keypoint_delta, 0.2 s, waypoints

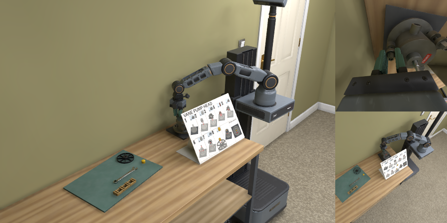R 50 988 2008, -1 100 0, 87 1 -50, 21. Base. Camera 1097, -1 43 90, 100 2 0

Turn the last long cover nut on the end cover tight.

R500499500517501490481501511 B500500500
